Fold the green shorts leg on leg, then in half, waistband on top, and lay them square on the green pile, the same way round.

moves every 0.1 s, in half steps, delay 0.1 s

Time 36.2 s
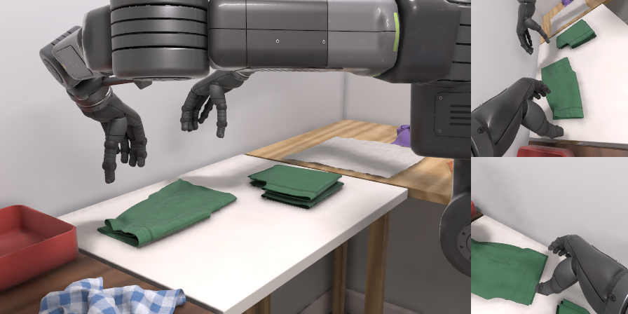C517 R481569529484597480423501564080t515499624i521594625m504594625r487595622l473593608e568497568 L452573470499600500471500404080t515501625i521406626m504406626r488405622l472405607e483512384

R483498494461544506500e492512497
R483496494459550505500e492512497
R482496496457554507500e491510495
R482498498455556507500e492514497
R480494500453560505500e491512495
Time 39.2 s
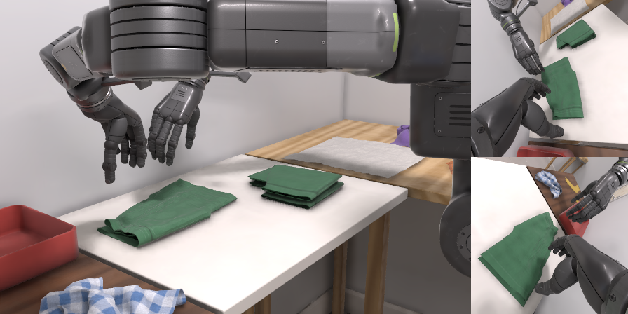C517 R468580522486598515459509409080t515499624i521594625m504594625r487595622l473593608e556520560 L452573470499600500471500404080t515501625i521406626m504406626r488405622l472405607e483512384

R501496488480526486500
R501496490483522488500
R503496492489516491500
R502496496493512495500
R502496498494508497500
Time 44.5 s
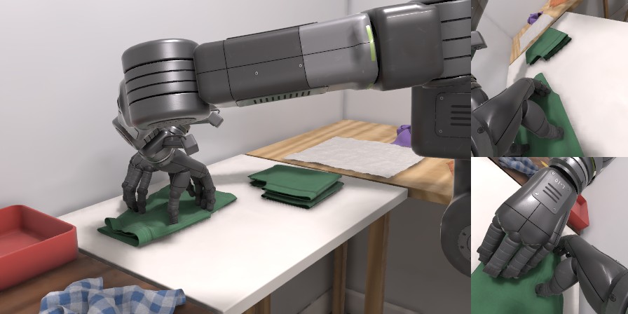C517 R458603510498600499438498421081t515498624i521594625m504594625r487595622l473593608e546537539 L477603495501600502439502421081t515502624i521406625m504406625r488405622l472405607e480529409

Rt501503501i499500500
Lt501496501i500499500
Rm500501500
hold
Rt501503501
hold
Rt501504501
Lt501496501
Rt501503500i500498500m500498500r500498500l500501500 Li500502499m500501500r500502500
Rt500504500i500497500r500494500l500497501 Lt500492501i500503500m500502500r500505500l500504502
R504504500t500515501i500491501m500495500r500494500 Lt501483501i500507501m500504500
Rt501526500i500486501m500492500r500495500l500496501 Lt501476500i500510501m500507500r500504500l500504502
R504506500t501526499i500487500m500493500r500497500l500497501 Lt501476499i500510501m500507500
Rt502518498i500491499m500494499r500495500l500496501 L504506500t501480498i500509500m500507500r500504500l500504501
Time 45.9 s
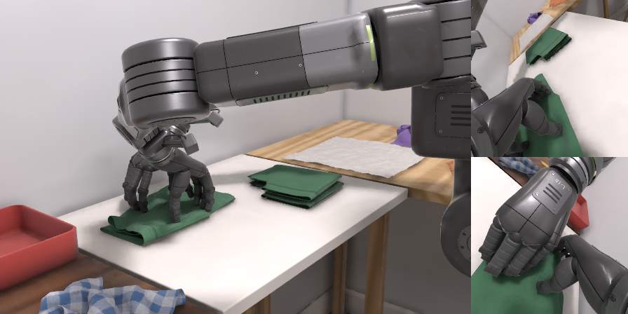C517 R458603510499600499438499421065t514508625i521586626m504589625r488588622l473590609e546537540 L477603495501600501439502421066t515492625i521412626m504410625r488411622l472408608e480528409

R504506500t501509498i500494499m500494500r500494500l499496500 Lt501489498i500507499m500506500r500506500
Rt501500500i500499500m500498500r500497500l500498500 Lt501499499i500502499m500502500r500503500
Rt500489501i500506501m500503501r500503500l500503500 L502504498t500512501i500496500m500497501r500498500l500495499
Rt500483501i500510500m500506500r500506500l500505500 Lt500518501i500492500m500495501r500495500l500493498
Rt500483501i501510500m500506501 Lt500518501i500492500m500495501
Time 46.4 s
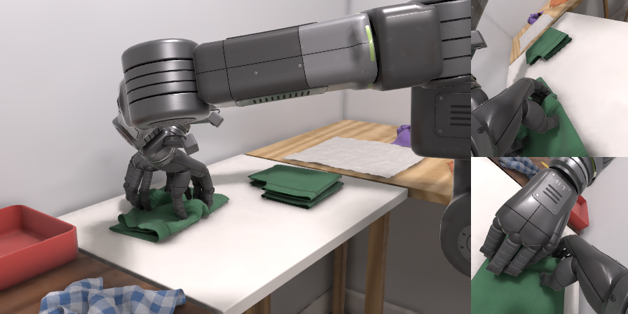C517 R458603510498600499438498421046t515521624i520579626m504583625r488584622l472587609e546537540 L477603496501600502439502421046t515478624i521418625m504416625r488415622l473415610e480529409

Rt500485499i501508499m500504500l500501499 Lt500516500i500494500m500496500
Rt500489499m500501500 Lt501512500i500498500m500497500
Rt500492499i500503500r500501500 Lt501509499m500497500
Rt500499500i500498500m500498500r500499500l500502499 Lt501500500i500501500m500501500r500502500l500502501
R504506502t500510501i500494501r500495500l500498499 L502506498t501496500r500505500l500505501
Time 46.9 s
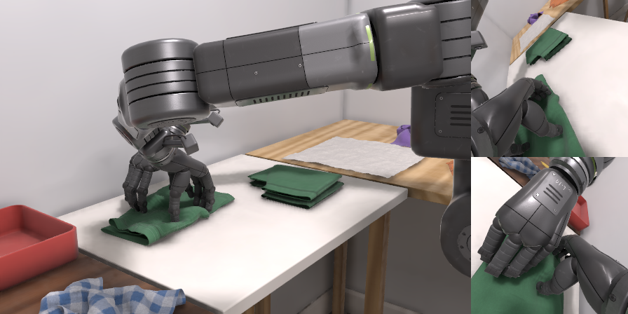C517 R458603510499600499438498421073t515502624i521591625m504589625r488589622l473587610e546537540 L477603496501600502439502421073t515498624i521411626m504411625r488411622l473409609e480529409

Rt501520500i500489500m500496500 Lt501484501i500507500m500504500
Rt502529498i499486500m500493500r500496500 Lt502474499i500512500m500507500
Rt502527497i499487499m500492499r500496500l499498500 L502506498t502472497i500513499m500509499r500502500l500502500
Rt501516497i500490499m500491499r500492500l500493500 Lt502477496i500512499m500510499r500506500l500506500
Rt500505499i500493499m500493500r500491500l499492500 Lt501488497i500509499m500509499r500508500l499505500
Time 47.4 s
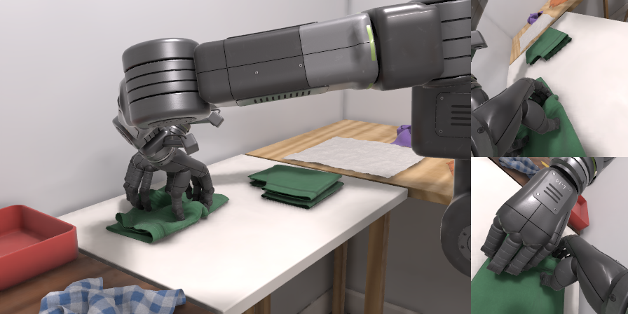C517 R458603510498600499438498421038t516526623i521577625m504582625r488583622l473584609e546537540 L477603495501600501439502421044t515478624i521422625m504418625r488416622l473415610e480529409

R504504502t500496501i500498500m500497500r500496500l500496500 Lt500499500i500503500m500504500r500504500
Rt499486503i500506501m500503501r500503500l500504500 Lt499513502i500495500m500497501r500498500l500498500
Rt499481503i500510501m500507501r500508500l501505500 Lt499520503i500490501m500493502r500494500l500495500
Rt499481502i500510501l501505500 Lt499520502i500490500m500492501
Rt499483500i500508500m500505500l500504500 Lt500517501i500492500m500493501
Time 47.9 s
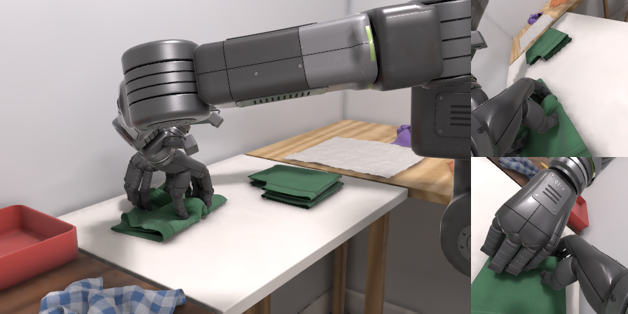C517 R458603510498600498438498421041t515523624i521577625m504580625r488580622l473581609e546537540 L478603496501600502439502421040t515477623i521423625m504422625r488419622l472417610e480529409

Rt500486500 Lt500513500i500497500
Rt500489500i501503500 Lt501511500
Rt500498500i500499500m500498500r500499500l500498500 Lt501502500i500503500m500501500r500502500l500501500
Rt501507500m500499500r500496500l500496500 Lt501490500i500504500r500505500l500505500
Rt501517499i500494500m500497500 Lt501479499i500508500m500504500
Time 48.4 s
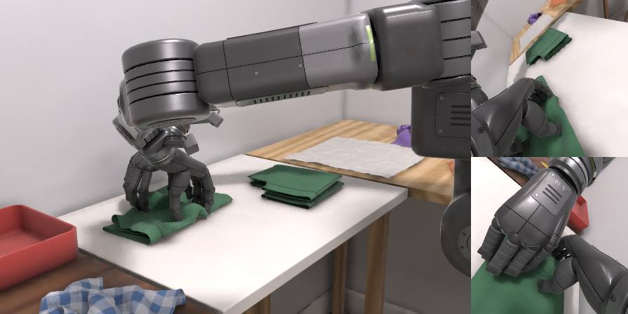C517 R458603510498600499438498421061t514508624i521584626m504584625r488583622l473585609e546537539 L478603496501600502439502421061t515493624i521417625m504417625r488417622l472415610e480529409

Rt502526497i500489499m500494499 Lt502471496i500511499m500506499
Rt502528495i500487499m500493499r500498500l500499500 Lt502475495i500511499m500508499r500503500l500503499
Ri500488498m500492499r500495500l500495500 L502506498t501487498i500508499m500508500r500507500l500506500
Rt500507499i500493499m500494500r500494500l500493500 Lt500498500r500507500l500506500
Rt499496502i500498500m500497501r500496500l500496500 Lt500505502i500501500m500502501r500503500l500503500
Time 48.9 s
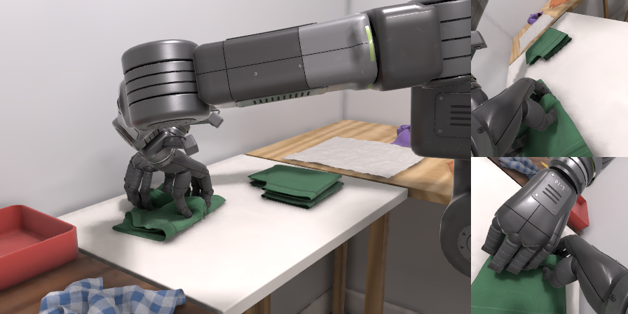C517 R458603510498600499438498421023t516537620i521572625m504576624r488577622l473580609e546537540 L478604496501600502439502421022t516464621i521429625m504425624r488424622l472423609e480529409

Rt499486504i500504501m500502501r500501500l500501500 Lt499513503i500495501m500498501r500497500l500498500
Rt499480503i500506501m500504501r500504500l500504500 Lt499518503i500493501m500496501r500495500l500495500
Rt499481502i500507501l500504500 Lt499517502i500493501m500496501l500495500
Rt499484502i500506501m500503501 Lt500515501i500495500m500496501r500498500
Rt499487501 Lt500513501i500496500m500497501
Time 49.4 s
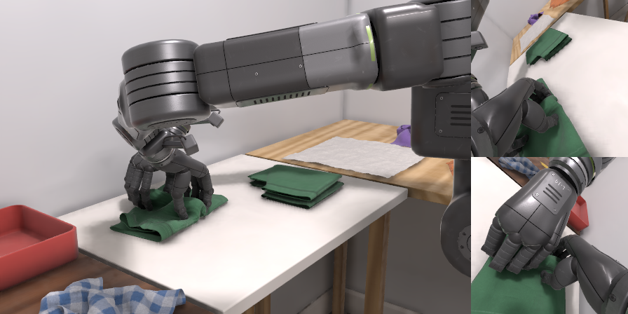C517 R458603510498600498438498421038t515523623i521575625m504576625r488577622l472579609e546537540 L478603496501600502439503421037t515477624i521425625m504425625r488423622l472421609e480529409

Rt500489501i500503500 Lm500497501
Rt500497501i500501500r500498500l500498500 Lt500503501i500502500m500500501r500501500l500502500
Rt501508499i500496499m500498499r500494500l500494500 Lt501493500m500501500r500505500l500506500
Rt501517498i500492499m500496499 Lt501484498i500508499m500504499
R504506502t502525494i500488498m500493498 Lt502476495i500511498m500506498
